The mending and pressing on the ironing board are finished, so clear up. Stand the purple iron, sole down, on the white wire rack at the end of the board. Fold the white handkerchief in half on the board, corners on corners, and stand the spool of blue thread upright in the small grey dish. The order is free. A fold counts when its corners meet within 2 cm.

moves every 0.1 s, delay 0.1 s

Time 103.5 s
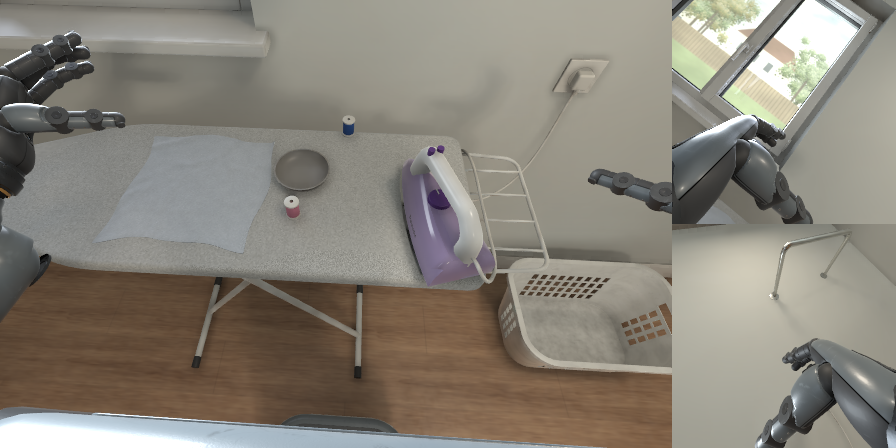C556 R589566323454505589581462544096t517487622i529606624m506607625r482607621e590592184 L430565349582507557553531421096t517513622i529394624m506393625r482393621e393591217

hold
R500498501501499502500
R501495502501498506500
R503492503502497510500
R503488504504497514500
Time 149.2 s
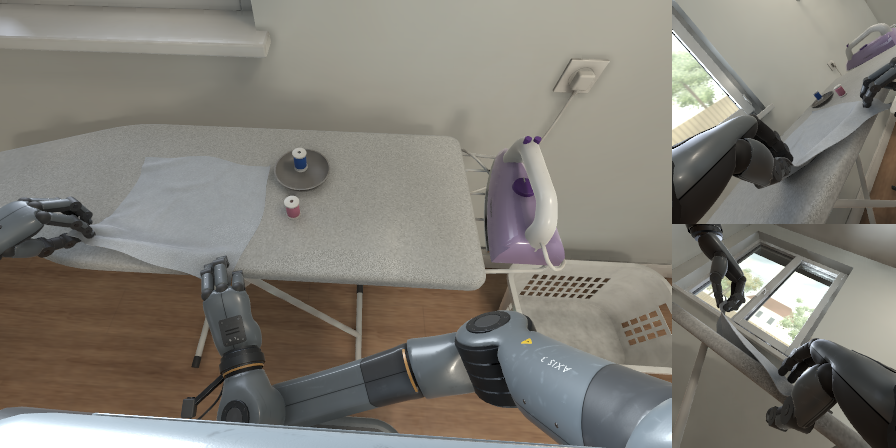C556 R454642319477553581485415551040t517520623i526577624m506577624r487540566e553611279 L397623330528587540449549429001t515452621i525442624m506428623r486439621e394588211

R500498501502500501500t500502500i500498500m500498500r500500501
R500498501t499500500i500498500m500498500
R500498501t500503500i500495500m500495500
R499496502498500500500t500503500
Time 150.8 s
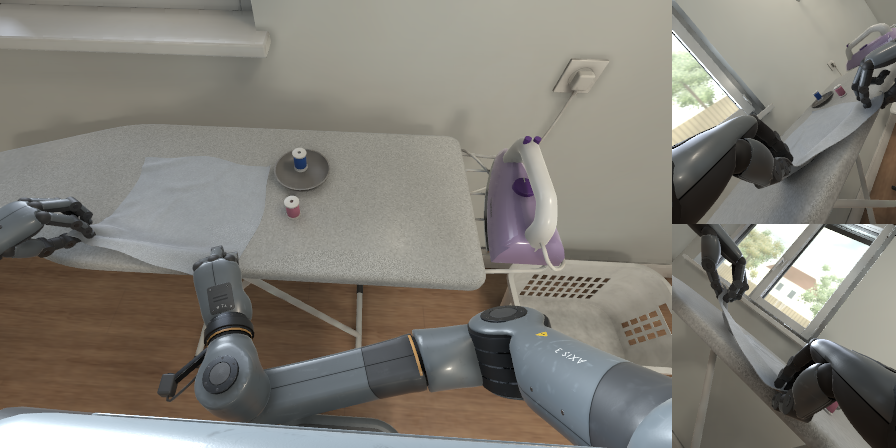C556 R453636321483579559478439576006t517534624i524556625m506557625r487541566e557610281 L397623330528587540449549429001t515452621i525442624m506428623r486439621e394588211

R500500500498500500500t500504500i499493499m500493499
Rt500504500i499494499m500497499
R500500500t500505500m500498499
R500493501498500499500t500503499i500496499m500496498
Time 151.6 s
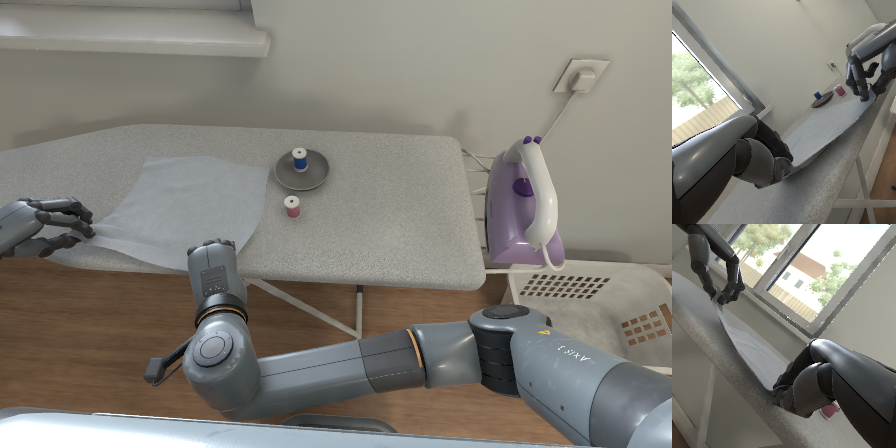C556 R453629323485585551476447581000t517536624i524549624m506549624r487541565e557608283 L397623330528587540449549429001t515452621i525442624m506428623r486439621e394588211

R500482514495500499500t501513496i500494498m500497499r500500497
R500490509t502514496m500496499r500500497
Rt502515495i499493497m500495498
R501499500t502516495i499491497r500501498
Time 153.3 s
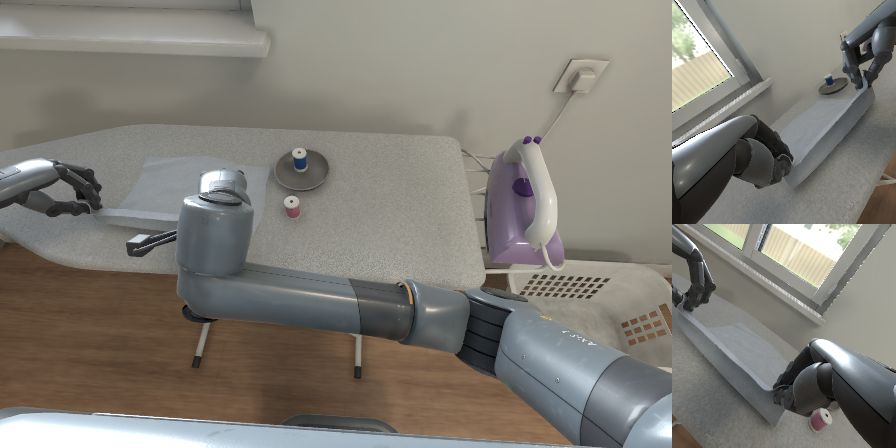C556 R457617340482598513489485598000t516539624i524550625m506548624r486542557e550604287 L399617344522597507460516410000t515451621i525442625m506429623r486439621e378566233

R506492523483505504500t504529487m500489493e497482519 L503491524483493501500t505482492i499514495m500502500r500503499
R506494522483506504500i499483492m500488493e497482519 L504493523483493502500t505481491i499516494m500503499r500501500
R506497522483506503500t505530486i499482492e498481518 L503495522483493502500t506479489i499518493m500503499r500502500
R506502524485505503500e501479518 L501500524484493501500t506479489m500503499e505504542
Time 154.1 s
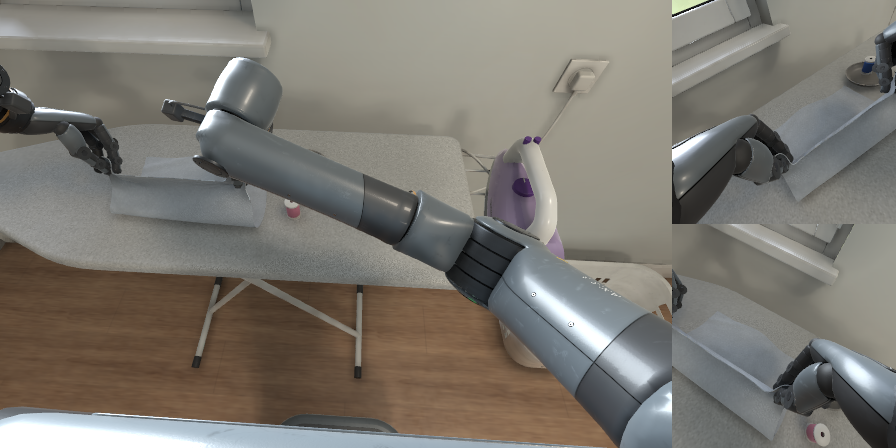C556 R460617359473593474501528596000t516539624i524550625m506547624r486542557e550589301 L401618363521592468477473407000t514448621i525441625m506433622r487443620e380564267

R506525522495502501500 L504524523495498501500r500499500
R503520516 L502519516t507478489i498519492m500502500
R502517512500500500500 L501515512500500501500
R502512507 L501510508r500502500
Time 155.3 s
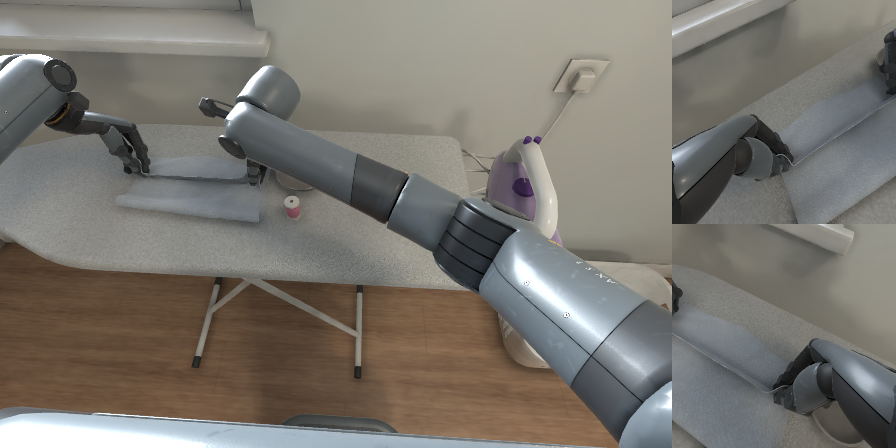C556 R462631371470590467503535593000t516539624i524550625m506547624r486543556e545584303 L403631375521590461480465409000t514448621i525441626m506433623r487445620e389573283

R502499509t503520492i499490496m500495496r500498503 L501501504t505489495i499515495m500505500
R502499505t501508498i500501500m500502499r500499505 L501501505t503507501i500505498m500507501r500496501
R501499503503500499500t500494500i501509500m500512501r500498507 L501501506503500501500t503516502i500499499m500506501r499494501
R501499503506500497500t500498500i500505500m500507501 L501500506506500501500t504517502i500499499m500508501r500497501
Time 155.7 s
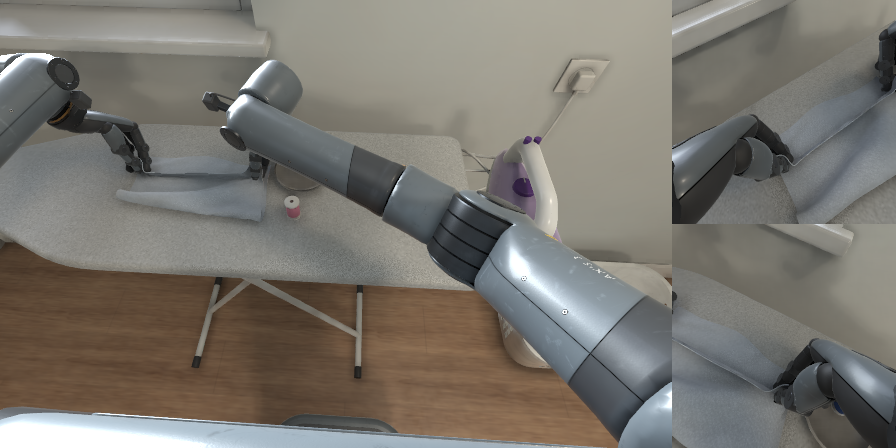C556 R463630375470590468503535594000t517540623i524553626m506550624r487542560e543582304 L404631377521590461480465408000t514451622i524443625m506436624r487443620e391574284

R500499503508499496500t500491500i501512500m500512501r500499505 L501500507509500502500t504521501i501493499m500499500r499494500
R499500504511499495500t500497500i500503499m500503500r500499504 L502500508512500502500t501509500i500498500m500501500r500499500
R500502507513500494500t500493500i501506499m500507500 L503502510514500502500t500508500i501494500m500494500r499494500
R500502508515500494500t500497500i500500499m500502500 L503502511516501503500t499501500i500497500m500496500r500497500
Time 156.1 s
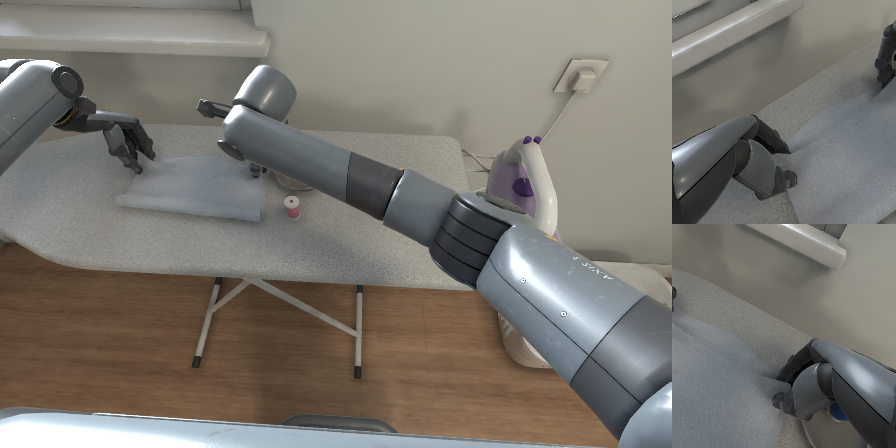C556 R463631378477595480505521598010t517534623i525561625m506560625r487540566e544583303 L404632381519595475481479404016t518471623i525438624m506439625r486438621e389575280

R500501509516499494500t500492500i501506500m500507500 L503501511517501503500t499505500i501493500m500492500r499493500
R500500509516499494500t500497500i500503500m500503500 L503500510517500503500t499502500i500497500m500497500r500497500
R500500510514499494500t500492500i501508500m500507500 L503500510516500502500t500505500i501495500m500495500r500494500
R499500510512499495500m500505500 L503500510514501502500
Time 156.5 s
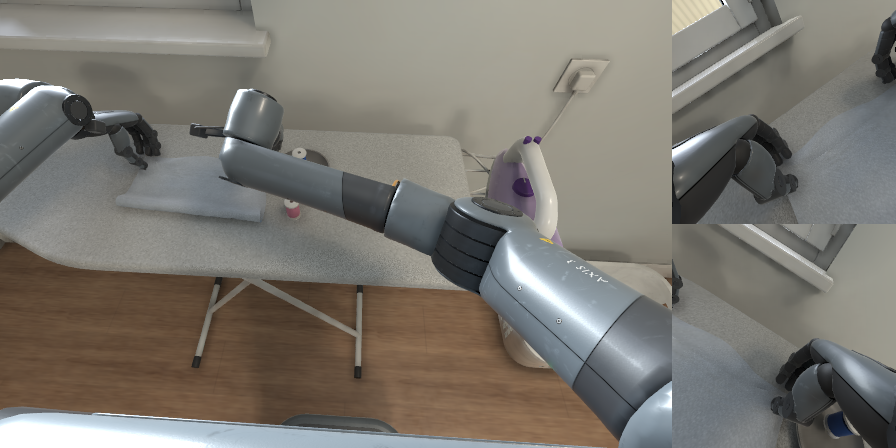C556 R464631382485599500505501600021t517528623i525565624m506566625r487540567e544584303 L405632386514599496480499402025t517474623i525433624m506432625r486433621e387577275

R500500511510500496500 L502500511510501502500r500497500
R501500512507500497500e497494502 L502500511506500501500
R502500511e497491504 L502500511
R502496510e498490505 L502496511501500500500
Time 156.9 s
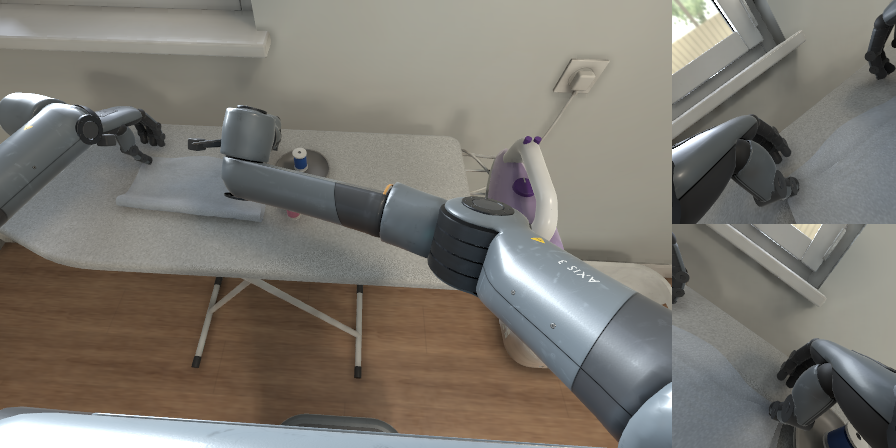C556 R464631388492598515504485599031t516523623i526571624m506570625r487540567e542582304 L406633392512599512479514403031t517477623i526430624m506430625r485429621e388580275

R501486507e501487507 L501486508
R502476504m500501500e506487508 L500476503t500501500i500499500m500499500
R505466499e513489508 L500465497501500501500
R509463495501500501500t500496500i500503500m500504500e520492508 L501463492502499502500t500504500i500496500m500496500r500496500
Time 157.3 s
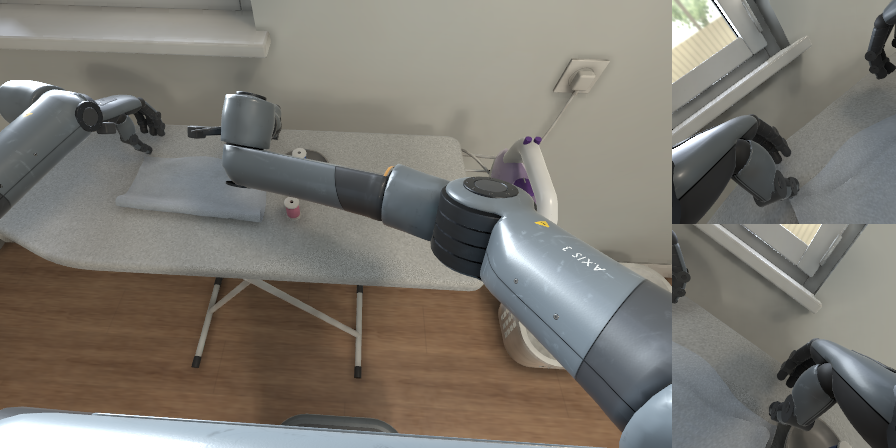C556 R465624390492598515504485599032t516523623i526571624m506571625r487540567e545577307 L406625394512598512479515403031t517477623i526429624m506429625r485429621e387577275

R513470490503500502500 L500471488504499503500
R516480486505500503500i500504500m500503500 L500480485506499504500t500504500i500496500m500497500
R518487482505500503500t500496500i500504500m500504500 L500486482507498505500t500504500i500496500m500496500r500496500
R519488480505500504500 L499487479507498505500e488489472
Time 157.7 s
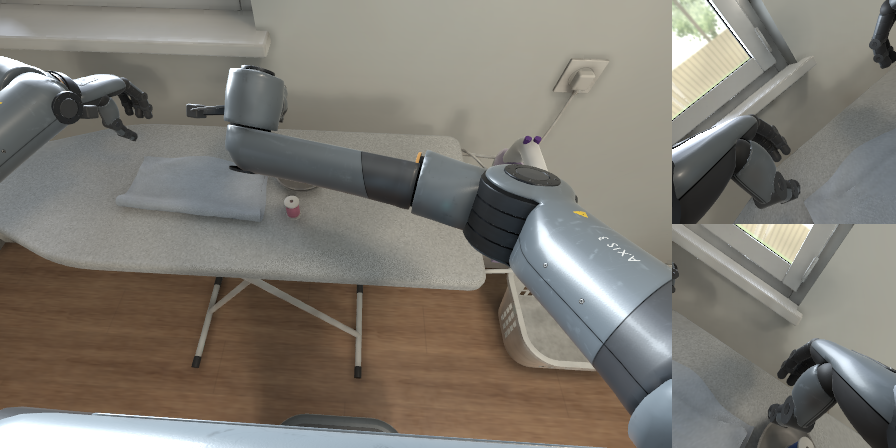C556 R470612386488597521504480598039t516519623i526574624m506575625r487540567e557579308 L406614389506598520480521404039t517481623i526425624m506426625r485425621e382573267

R519488479505500504500t500494500i500505500m500505500 L499488477507499505500t500505500i500495500m500495500r500495500
R519488479505500503500t500497500i500503500m500502500 L500488477507499505500t500503500i500497500m500497500r500497500
R520488479505500503500t500494500i501506500m500506500 L500488478506499505500t500506500i501494500m500494500r499494500
R519488479505500503500t500497500i500503500m500502500 L500488479506499505500t500503500i500498500m500498500r500498500
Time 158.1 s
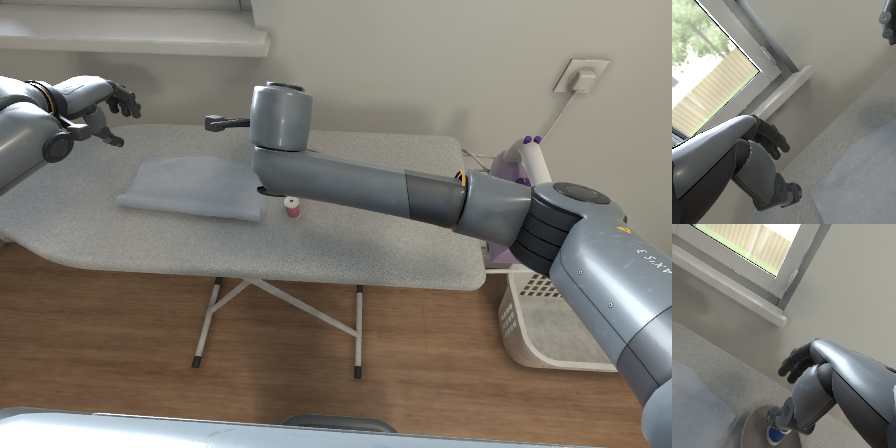C556 R478608378484595528506473596048t516515623i526579624m506579625r487540567e568582305 L405609381499596529480528406048t517485623i526421624m506421625r485421621e379570257

R518489481504500503500t500493500i501506500m500506500 L500489479506498505500t500507500i501494500m500494500r499494500
R516491483504500503500t500498500i500502500m500502500e522502492 L499491481506498505500t500503500i500498500m500498500r500498500
R513493487503500502500t501495500i500505500m500505500 L499493486504499504500t500505500i500495500m500495500r500495500
R509495491502500501500 L500495491503500502500
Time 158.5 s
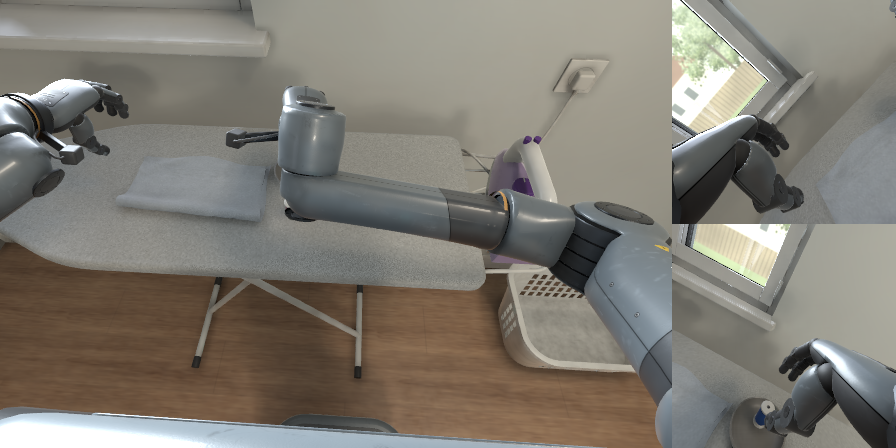C556 R485603370479592534507466594058t516509623i527584624m506584625r487540567e579585301 L405604373492592538480536409058t517491623i527416624m506416625r484416621e378572246

L500498496501500501500
hold
hold
hold
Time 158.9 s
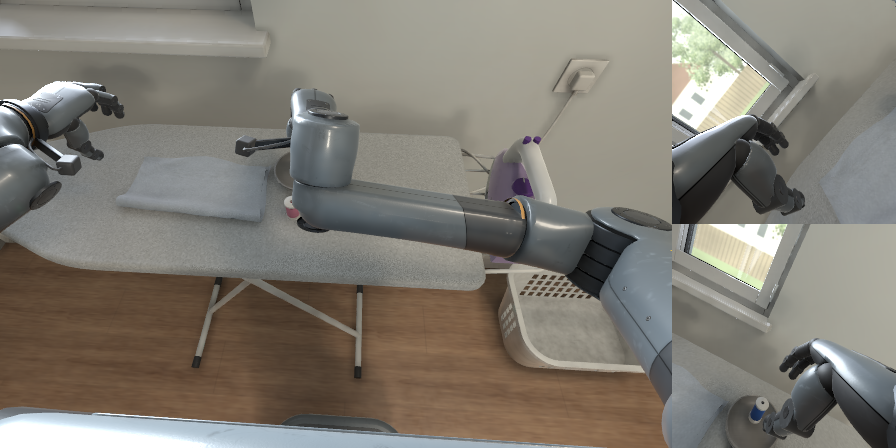C556 R488601368478591536507465593064t517507623i527587624m506587625r487540567e582585300 L405603370490591540480538410064t517493623i527413624m506413625r484413621e379573243

hold
hold
hold
hold
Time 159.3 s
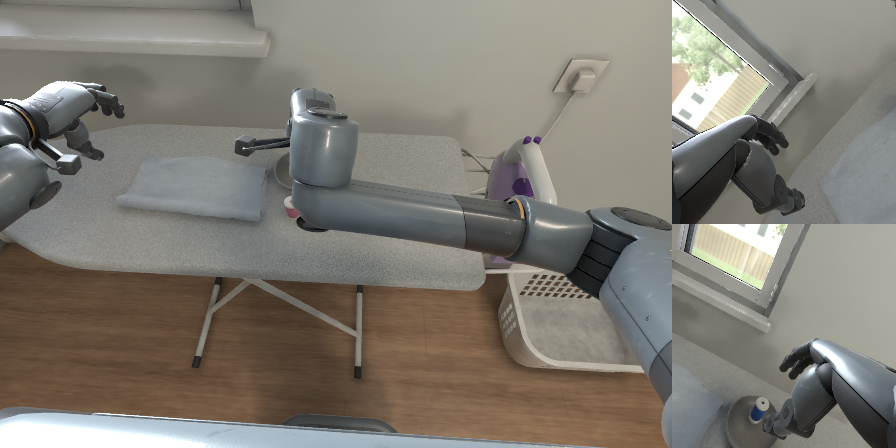C556 R487601368478591536507465593064t517507623i527587624m506587625r487540567e582585300 L405603370490591540480537410064t517493623i527413624m506413625r484413621e379573243

hold
hold
hold
hold
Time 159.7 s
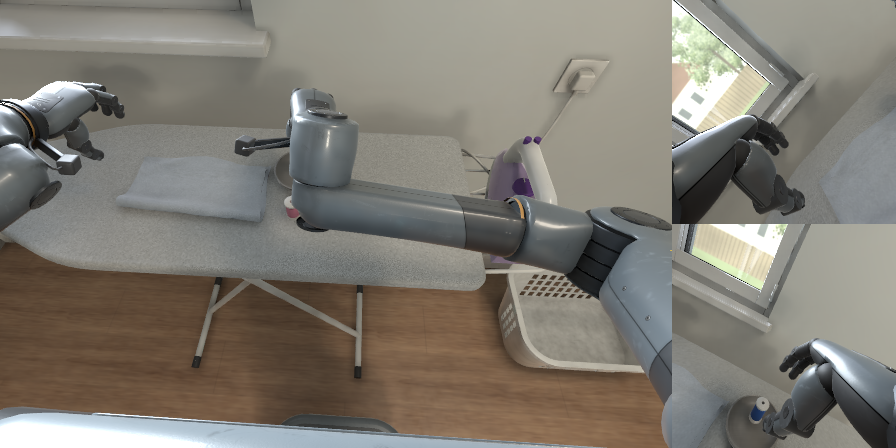C556 R488602368478591536507465593064t517507623i527587624m506587625r487540567e582585300 L405603370490591540480537410064t517493623i527413624m506413625r484413621e379573243

done
